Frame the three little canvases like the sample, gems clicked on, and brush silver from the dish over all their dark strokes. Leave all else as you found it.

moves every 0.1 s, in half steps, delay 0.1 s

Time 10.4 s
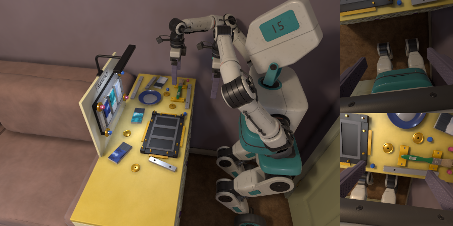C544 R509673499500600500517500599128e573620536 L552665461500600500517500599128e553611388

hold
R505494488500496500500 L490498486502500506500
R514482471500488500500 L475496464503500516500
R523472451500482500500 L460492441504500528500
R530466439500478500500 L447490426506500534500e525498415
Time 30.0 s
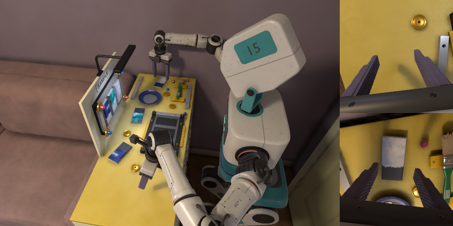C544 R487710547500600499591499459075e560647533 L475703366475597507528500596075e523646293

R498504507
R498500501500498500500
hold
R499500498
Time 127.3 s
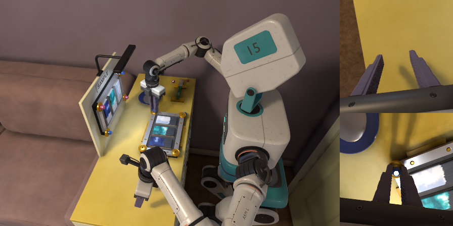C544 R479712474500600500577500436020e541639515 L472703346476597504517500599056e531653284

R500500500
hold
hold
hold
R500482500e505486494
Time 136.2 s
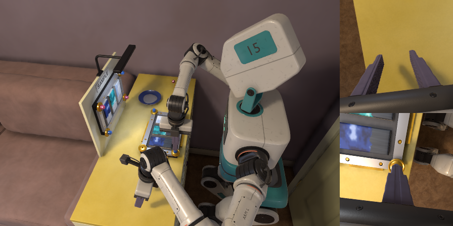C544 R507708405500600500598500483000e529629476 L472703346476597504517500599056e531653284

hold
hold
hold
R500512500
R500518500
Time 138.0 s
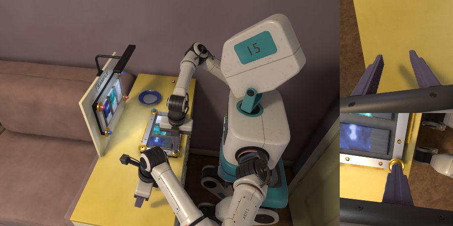C544 R507706405500600500598500483000e530628476 L472703346476597504517500599056e531653284

hold
R503498532504504499538
R509496566506510498500
R512498590508514500500
R515500606512516499500
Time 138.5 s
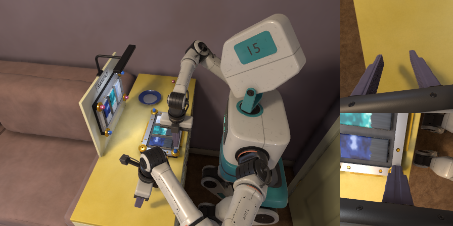C544 R508705415500600503597500478000e533626485 L472703346476597504517500598056e531653284

R514500613512516497500e532490574
R515500614511516495500e538492572
R517500614511518495500e539498570
R516500612511518495500e539502568
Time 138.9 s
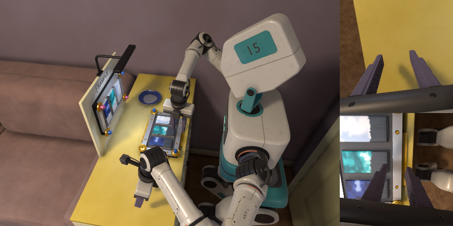C544 R512706440504599511594500465038e542625502 L472703346476597504517500598056e531654284

R516500612513516494500e540504563
R516500612513516496500e543508560
R516500612511516495500e547512559
R516498612511516495500
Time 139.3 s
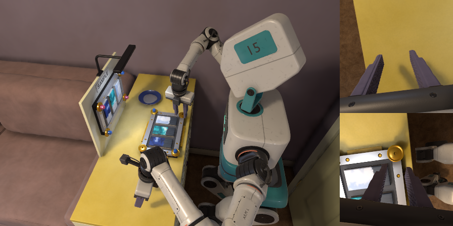C544 R516706464509598518589500453038e552627516 L472703346476597504517500598056e531653284

R516498612513518494500
R516498612512518492500
R516498612510516493500e548520542
R516498612511516495500
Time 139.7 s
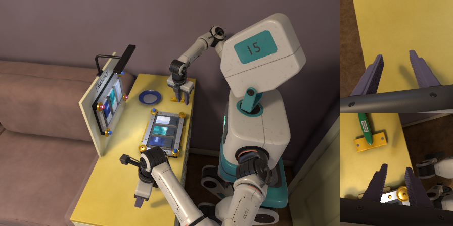C544 R520705489517596523582499442038e563632528 L472703346476597504517500598056e531653284

R516498612511516495500
R516498612510516493500
R516498612512518490500e534520523
R516498612512518490500e530518518
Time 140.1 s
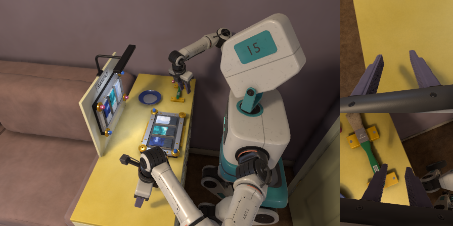C544 R525705514525593526573499432038e573638535 L472703346476597504517500598056e531653284

R514498613510516493500e528520517
R516498612510516493500e523518514 L500500500
R516498612510516491500
R515504606510516491500
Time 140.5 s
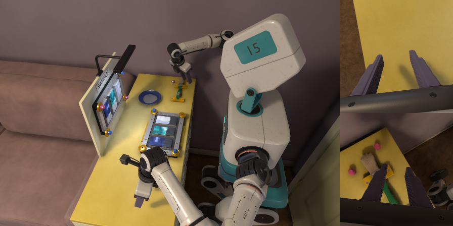C544 R529705538535590528564499423038e579643539 L472703346476597504517500598056e531653284

R512520582508512493500
R507530552505506496500
R501522525504502499500
hold
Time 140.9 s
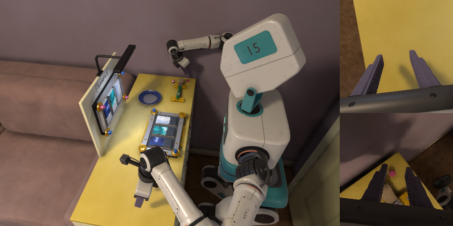C544 R532710554541587528557499418038e579646540 L472703346476597504517500599056e531653284

hold
R498498501
R498504501
R498526501
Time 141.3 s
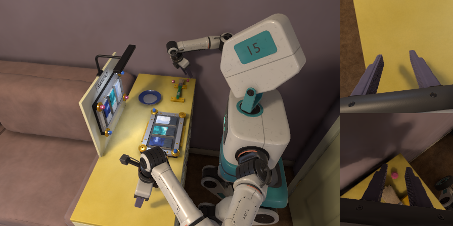C544 R532710554541587529557500418038e579646540 L472703346476597504517500599056e531653284

R500546500
R500542500
R499526498
hold
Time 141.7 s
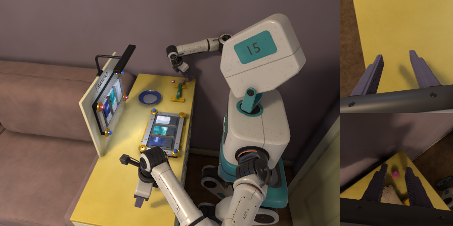C544 R531718554541587529557500418038e578649540 L472703346476597504517500599056e531653284

R500502500
hold
hold
R498500501500500500462
hold
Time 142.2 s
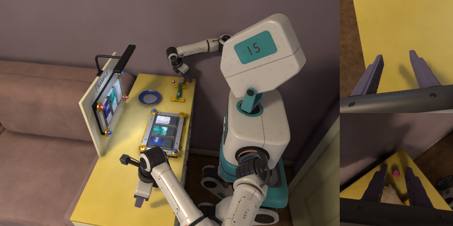C544 R531718554541587529557500418038e578649540 L472703346476597504517500599056e531653284

hold
hold
hold
hold
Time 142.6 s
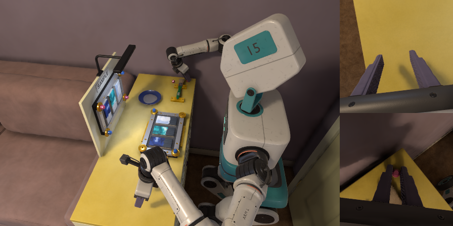C544 R531718554541587529557500418017e578649540 L472703346476597504517500599056e531653284

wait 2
R500480500
R501456496
R498442480500498500500
R494440458500496500500
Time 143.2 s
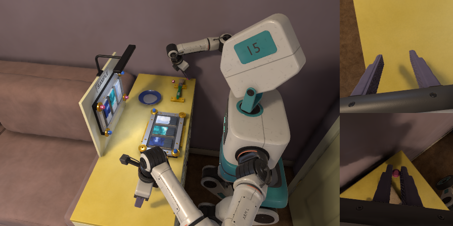C544 R531710552540587529558500418017e578647540 L472703346476597504517500599056e531653284

R490458432500494500500
R489482412499494498500
R488496403499492498500e465474479
R488500403500492500500e464472475
